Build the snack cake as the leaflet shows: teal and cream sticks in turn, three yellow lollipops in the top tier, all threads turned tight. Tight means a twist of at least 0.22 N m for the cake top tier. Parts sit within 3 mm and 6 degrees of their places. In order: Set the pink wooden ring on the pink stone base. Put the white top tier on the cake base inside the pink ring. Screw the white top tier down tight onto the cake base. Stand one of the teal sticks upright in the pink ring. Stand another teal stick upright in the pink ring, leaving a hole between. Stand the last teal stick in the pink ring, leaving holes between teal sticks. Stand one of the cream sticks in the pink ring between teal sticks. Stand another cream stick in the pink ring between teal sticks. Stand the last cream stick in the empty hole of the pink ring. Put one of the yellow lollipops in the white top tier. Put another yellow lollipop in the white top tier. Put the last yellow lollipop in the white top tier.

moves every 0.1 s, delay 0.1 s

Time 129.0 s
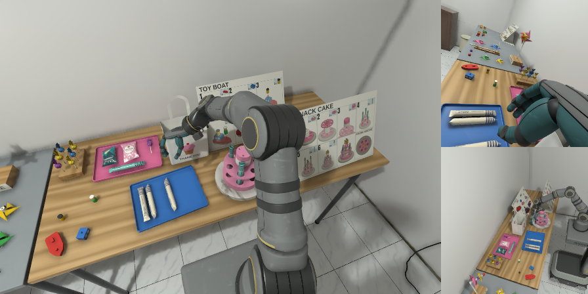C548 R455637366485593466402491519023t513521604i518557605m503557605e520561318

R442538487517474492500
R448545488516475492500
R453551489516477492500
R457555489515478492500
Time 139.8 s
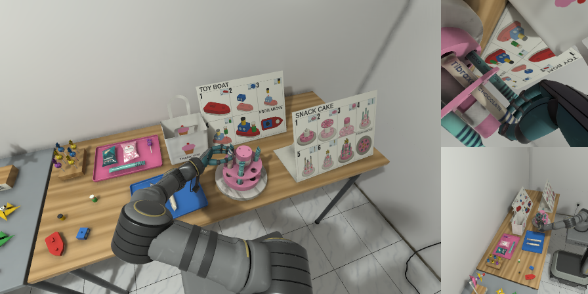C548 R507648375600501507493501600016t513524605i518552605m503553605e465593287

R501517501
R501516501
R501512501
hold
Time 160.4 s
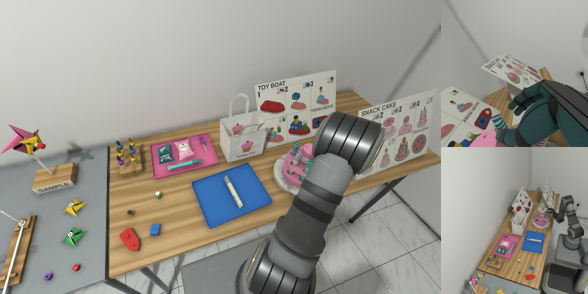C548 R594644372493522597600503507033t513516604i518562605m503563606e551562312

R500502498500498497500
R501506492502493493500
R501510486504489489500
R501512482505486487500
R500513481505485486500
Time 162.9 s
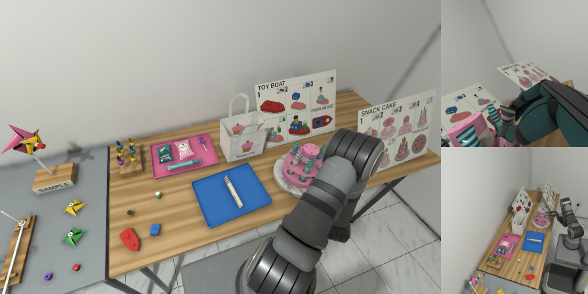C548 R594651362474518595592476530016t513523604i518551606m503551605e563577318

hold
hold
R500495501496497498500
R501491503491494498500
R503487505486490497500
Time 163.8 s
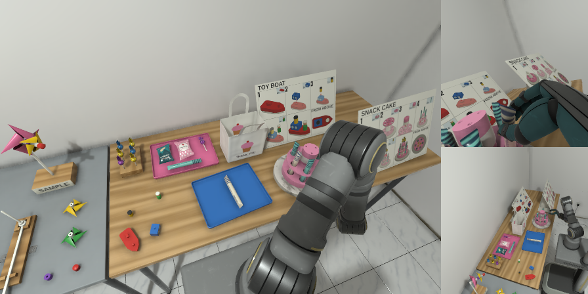C548 R594647364463535586586479546015t513523605i518551606m504551605e557568315

R502489515480485495500t501506499
R502491516480485495500
R501493517479485495500
R500495518479485495500
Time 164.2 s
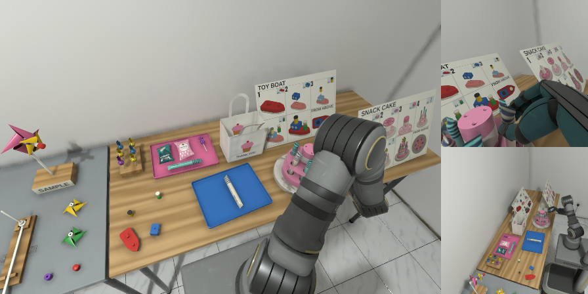C548 R595645368452555568576488564015t513524605i518551605m504551605e552562312

R500496517480486495500
R500497512486490497500
R500499507492494498500
hold
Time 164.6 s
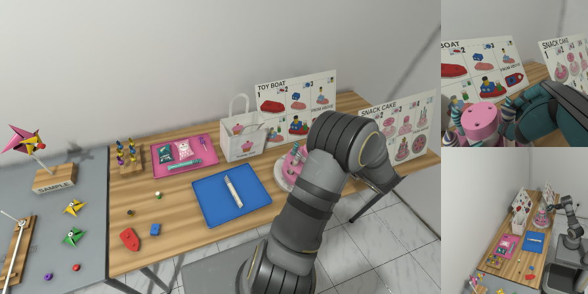C548 R594644373446570547565499576015t514524605i518551605m504551605e549561312

hold
hold
hold
R499499500499500498500
R499500500499500497500
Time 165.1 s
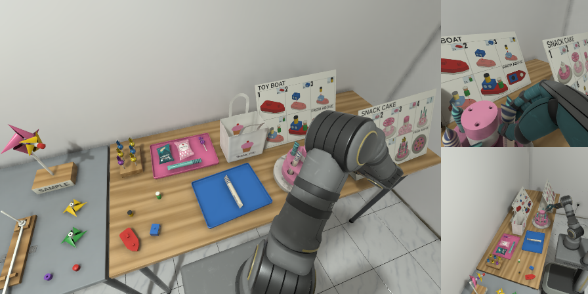C548 R594644373445571544563501578015t514524605i518551605m504551605e549562313

R499502500
R499505500
R500507500
R500507500
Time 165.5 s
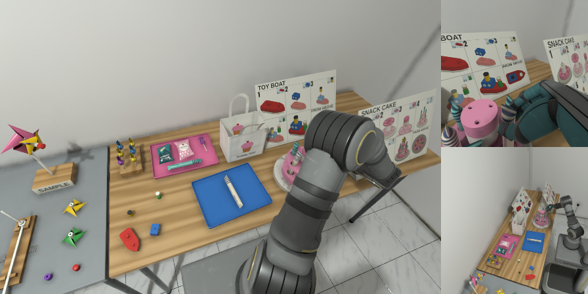C548 R594645373447573543563500578015t514524605i518551605m504551605e548561313

R500505500
hold
hold
hold
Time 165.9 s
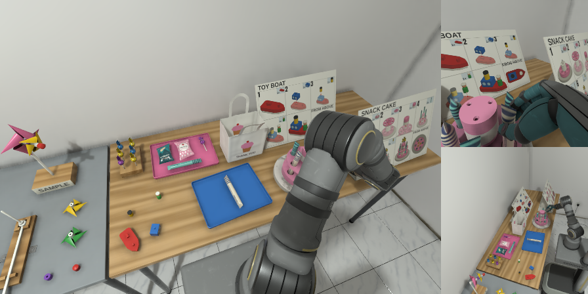C548 R594646373447573543563500578015t514524605i518551605m504551605e549562314

hold
R500504500
R500508500
R500511500
R500513501
R500513501
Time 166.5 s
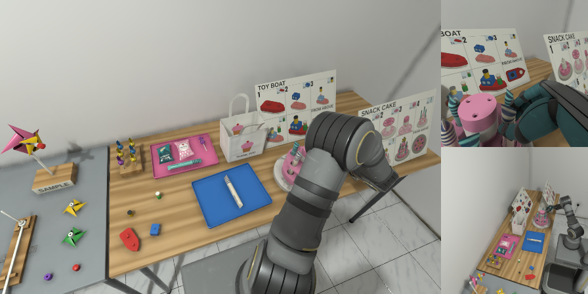C548 R595648373447573543563500578015t514524605i518551605m504551605e549563314

R500512500
R500509500t499506498
hold
hold
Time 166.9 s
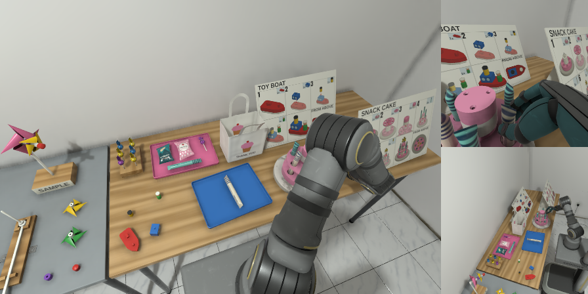C548 R595652373447573543563500578015t514524605i518551605m504551605e551565316

hold
hold
Rt500503500i500499500m500498500
Rt500500501i500500501m500499500
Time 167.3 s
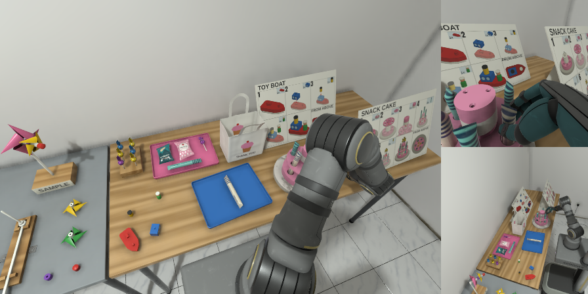C548 R595653373447573543563500578015t513524604i518551605m504551605e551566316

Rt500499500i500501500m500501500
Rt500499499i500502499m500502499
Rt500498499i500503499m500503499
Rt500497500i500503500m500503500
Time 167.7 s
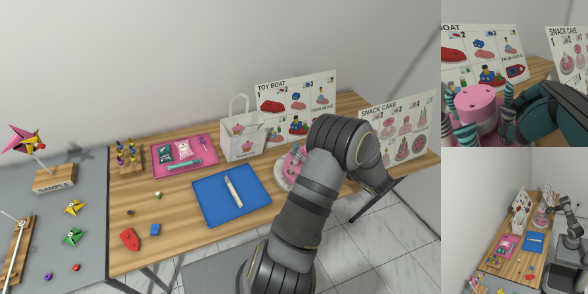C548 R595653373447573543563500578018t513522604i518552605m504553605e551566316

Rt500495500i500507500m500507500
Rt500497500
Rt500499500
hold
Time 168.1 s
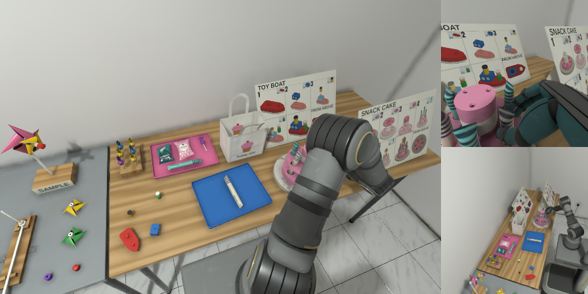C548 R595653373447573543563500578028t513518604i518559605m504559605e551566316

R501492499
R505480496
R501467495501503500500t500501500
R490460495501508500500t500506500i499497500m500498500
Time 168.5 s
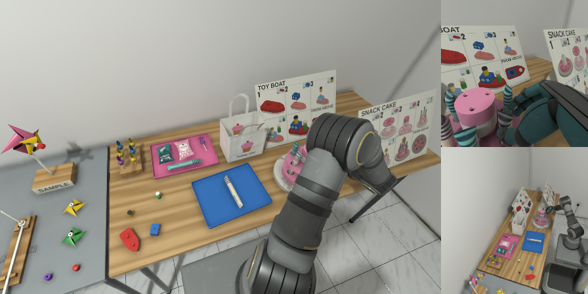C548 R595650372447573543563500577029t513519604i518560605m504560605e550565315

R472459497501512500500t500502500i500498500
R455463499499516500500t500502500i500499500m500499500
R441470501497516500500t500504499i500497500m500498500
R432478502494513498500t500501500i500499500m500499500
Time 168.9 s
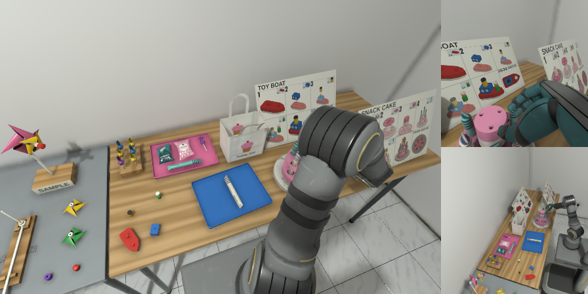C548 R587637372454573551573499568024t513522604i518558605m504559605e541554305

R428486503490509496500t500499500
R427492504487506494500
R436496503486503493500
R451499502488501493500
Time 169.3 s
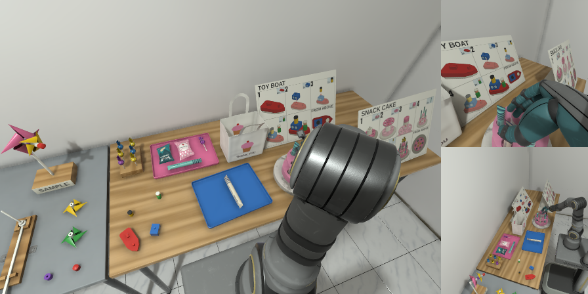C548 R565632373463580548580502559023t513522604i518557605m504558605e532545286

R466500501491499495500
R475501501493499496500e493499495
R478501502495499496500e493499498
R480501502495500495500e493500499
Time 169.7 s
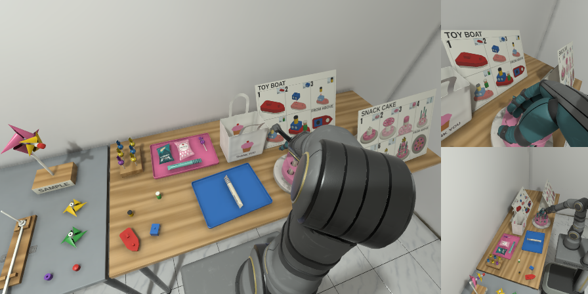C548 R554632373468586539580503559023t513521604i518557605m504558605e530544279

R479501502495499495500
R476501503494499495500
R463504504489498491500
R448508506483498485500
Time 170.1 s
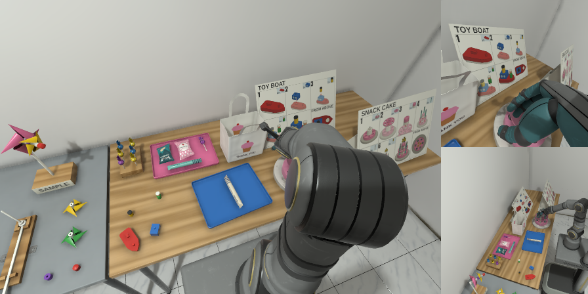C548 R547632373473590534580502560023t513521604i518557605m504558605e528544278

R437517507477498478500
R434526507474500474500
R439536507473503471500
R446545507473507470500
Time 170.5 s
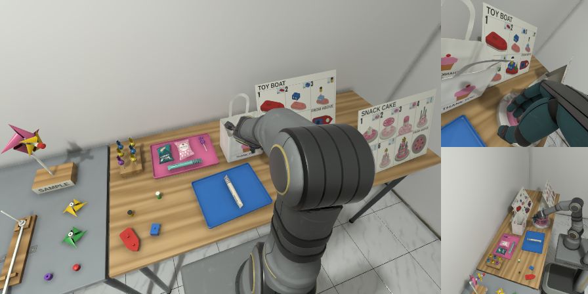C548 R529638374494599510580498561023t513521604i518557605m504558605e526545288

R454554506474511471500
R460560505475515472500
R464564504477519476500e458585575
R469566503480520480500
